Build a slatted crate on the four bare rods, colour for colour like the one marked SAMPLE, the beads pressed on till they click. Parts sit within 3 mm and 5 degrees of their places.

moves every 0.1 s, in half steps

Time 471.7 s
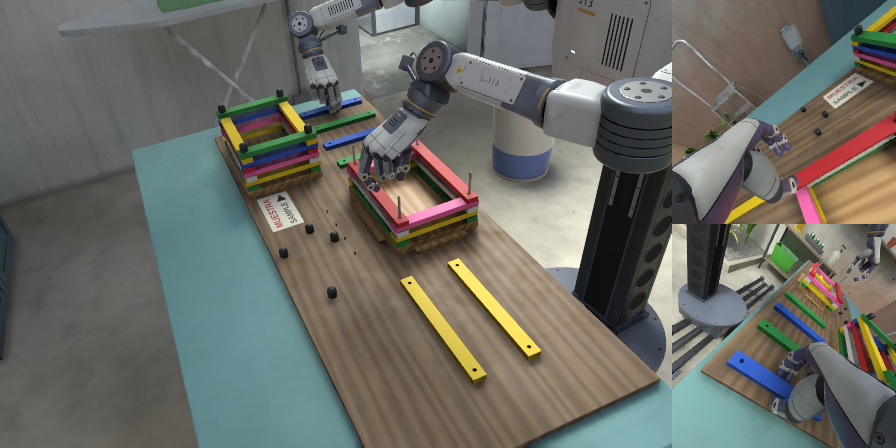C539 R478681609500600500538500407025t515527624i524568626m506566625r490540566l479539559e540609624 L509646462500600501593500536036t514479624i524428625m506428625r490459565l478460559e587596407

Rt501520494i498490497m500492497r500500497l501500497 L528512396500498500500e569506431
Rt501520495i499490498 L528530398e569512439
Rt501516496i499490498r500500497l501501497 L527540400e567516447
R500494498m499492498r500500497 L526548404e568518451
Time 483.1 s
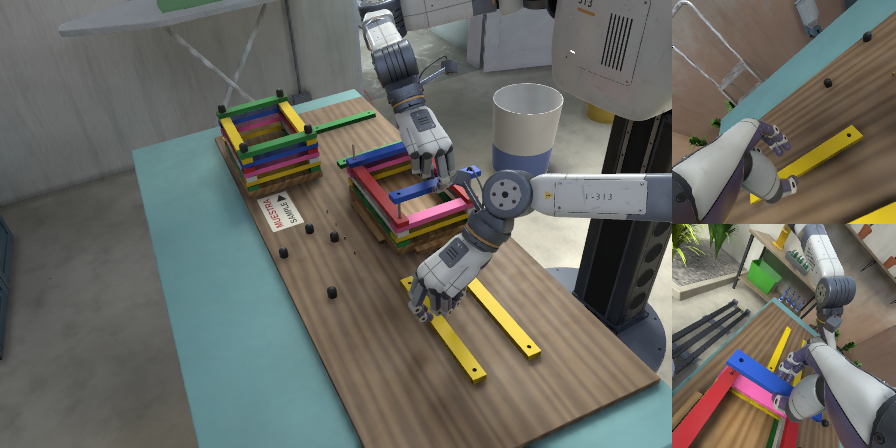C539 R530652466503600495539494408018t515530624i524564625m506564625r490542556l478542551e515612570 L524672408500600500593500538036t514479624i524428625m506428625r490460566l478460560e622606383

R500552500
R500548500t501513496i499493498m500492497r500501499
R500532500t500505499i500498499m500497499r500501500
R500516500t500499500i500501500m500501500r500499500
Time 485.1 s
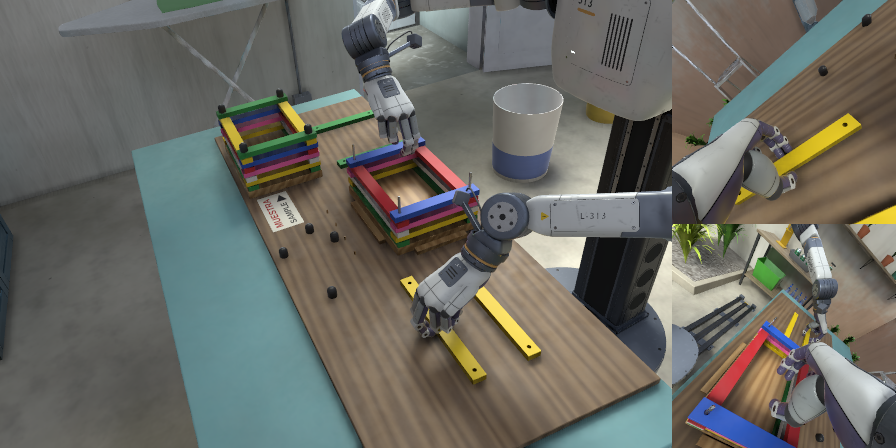C539 R516651503501600496539496408036t515521624i524573625m506572625r490540566l478539559e525609605 L524682408500600500593500538026t515474624i524432625m506433625r490459566l479460560e621611384

R459506615e549480576 Li500504500m500505500
R459512613504500499500e549486568 L500494500t501499500i499500500m500501500
R460518611e547484559 L500476502t501491498i499504499m500504498r500500498l500500498
R460522610 L495448511t502484495i499507498m500508496r500500497
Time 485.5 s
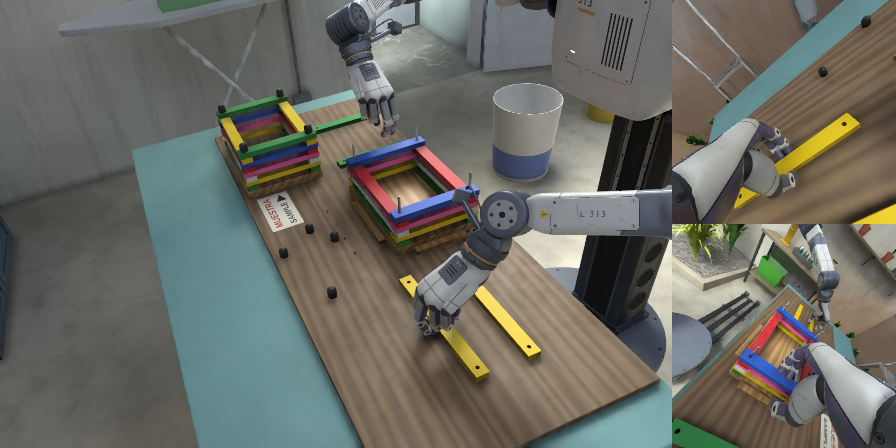C539 R508653526502600497538497408036t515521624i524573625m506572625r490540566l479539559e535606619 L524680408500600500593500538022t515472624i523435625m506436626r490459566l479460559e621610384

R460524610502500500500 L491420527t501481494i499509497m500509496l500500497
R460524611 L487402542r500500497e479454503
R460526611 L484396554i499510497m499510496r500500497l501500498e467448508
R460526611502500500500e532486529 L483396558i499509498l501500498
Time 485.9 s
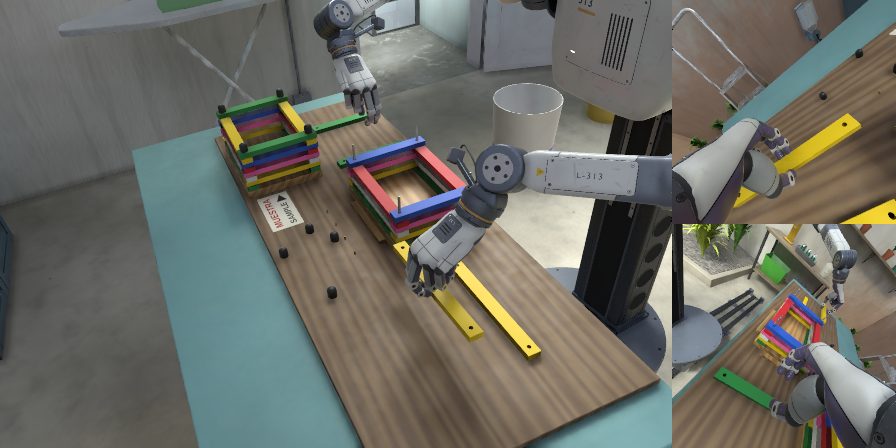C539 R500658548501600498538497408036t515521624i524573625m506572625r490540566l479539559e543603628 L522662415499600500593500538019t515471624i524437625m506437625r490459562l479460556e618602385

R460526612 L482396562r500500497l500500498
R460524612503500503500 L481406567
R462528610 L477436585t501482494r499500497l500500498
R461528608 L470462602
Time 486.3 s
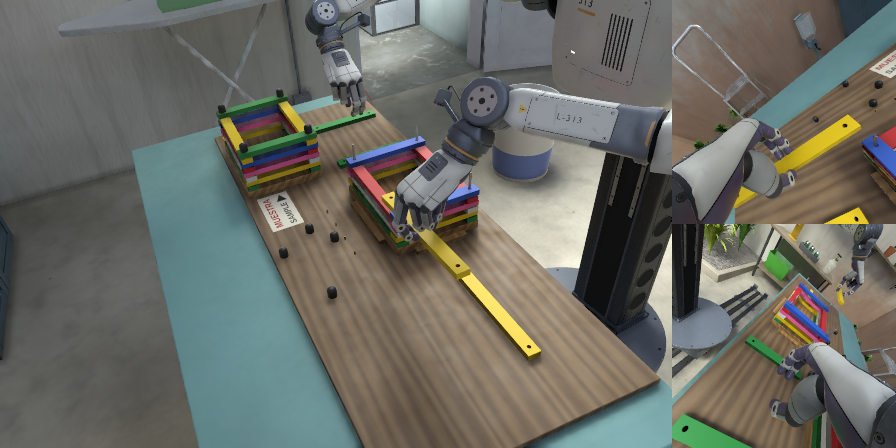C539 R492663571500600499538499408036t515521624i524573625m506572625r490540566l479539559e548601631 L518644429499600500593500538019t515471624i524437625m506437625r490460559l479460554e609594389

R462530602 L468486612r500499498l500499498
R469536581 L467500615e416494563
R483540551502502500500 L466506617e419494568
R493534521 L467506615m500509497r499499499l500499499
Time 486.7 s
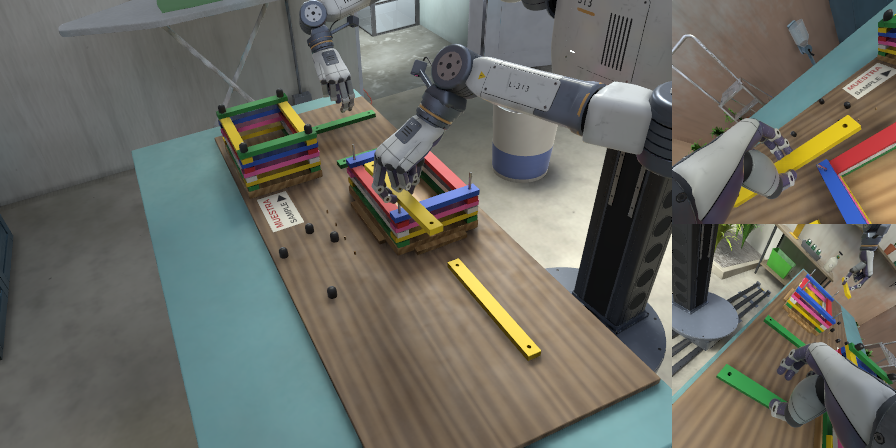C539 R486670587500600499538499408036t515521624i524573625m506572625r490540566l479539559e548602631 L512643452500600500593500538019t515471624i524437625m506437625r490459557l478459552e593593400

R499518506502500500500 L469506616
L469504616
L470504610m500510496r500499499e436500589
L475510591e452500575
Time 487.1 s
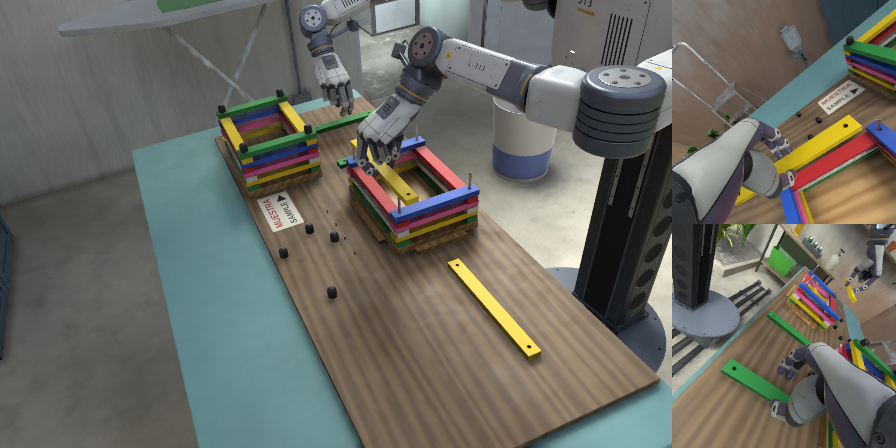C539 R486672588500600500538500408036t515521624i524573625m506572625r490540566l479539559e547603631 L505644474500600500593500538019t515470624i524437625m506437625r490458556l478458552e579594417

L483520560
L493522529500500500500
L498514510
hold
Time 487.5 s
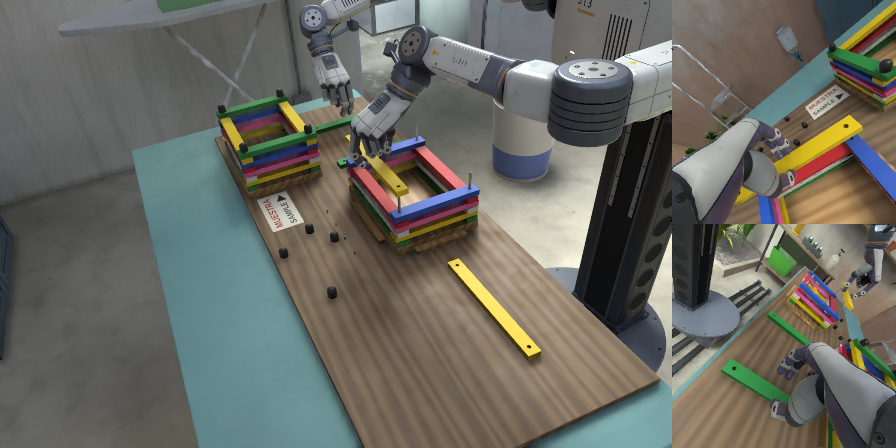C539 R486672588500600500538500408036t515521624i524573625m506572625r490540566l479539559e547603631 L503648483500600500593500538019t515471624i524437625m507437625r490457556l478458551e575595424

hold
hold
L499502498502500500500
L499506498504500501500
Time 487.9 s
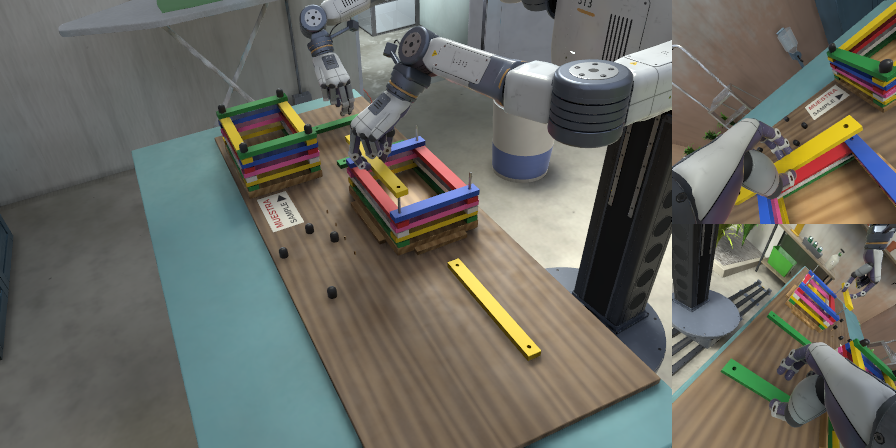C539 R486672588500600500538500408036t515521624i524573625m506572625r490540566l479539559e547603631 L503648483500600501593500538019t515471624i524437625m507437625r490457556l478458551e575595424

L500512498504500501500
L500520500
L500530500
L500536500
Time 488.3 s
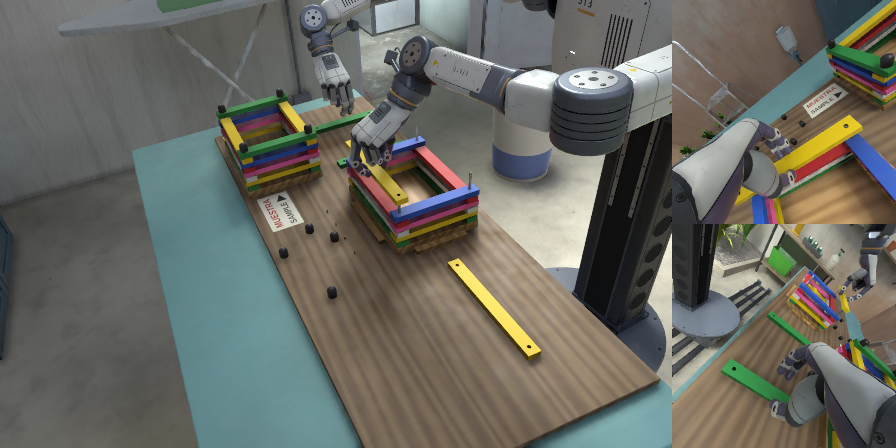C539 R486672588500600500538500408036t515521624i524573625m506572625r490540566l479539559e547603631 L503652483500600502593500538019t515471624i524437625m507437625r490457556l478458551e575598423

L500538500
L500538500t502487497i499507498m499508497
L500526500t501495499i500502499m500503499
Lt500501500i500499500m500499500
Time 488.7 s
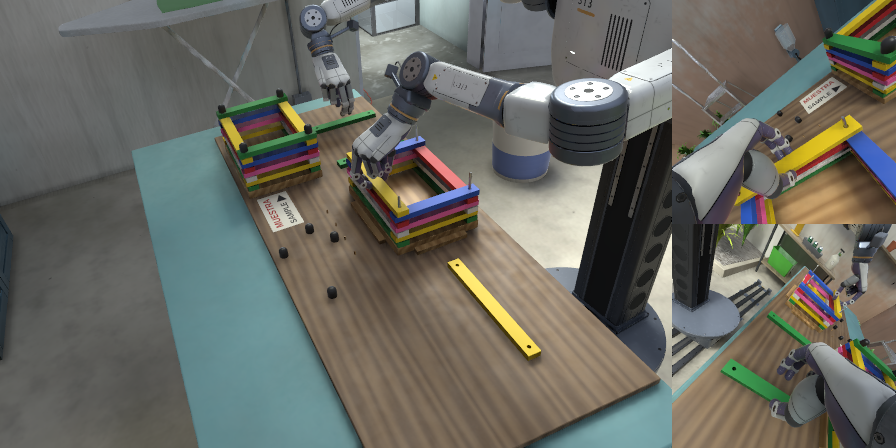C539 R486672588500600500538500408036t515521624i524573625m506572625r490540566l479539559e547603631 L503658482500600502593500538020t515472624i524437625m507437625r490457556l478458551e575602423

L500502500t500503500i500496500m500496500
Lt500504500i500495500m500495500
L500502500t500507500i500492500m500491500r500500503l500501502
Lt500505500m500494500r500501504l501502505
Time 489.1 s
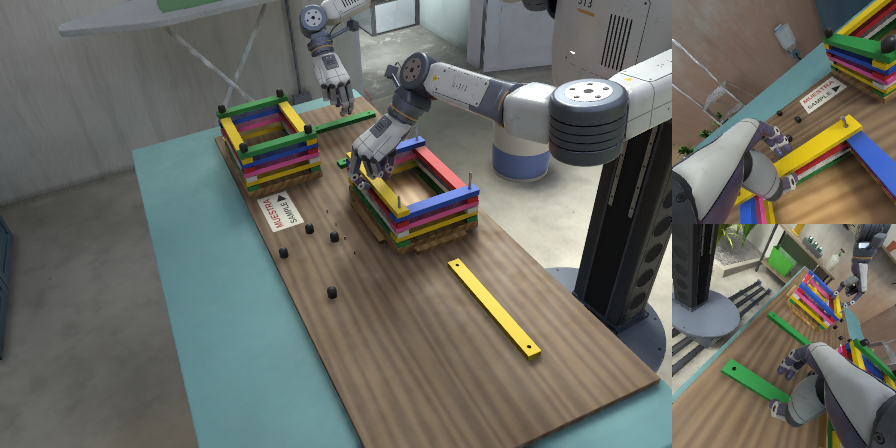C539 R486672588500600500538500408036t515521624i524573625m506572625r490540566l479539559e547603631 L503659482500600502593500538033t515477624i524430625m507429625r490458557l478459552e575602423

Lr500502507l500501504
Li500499500r500501504
L502490499r500499503l500500502
L503476497r500500502e501482496
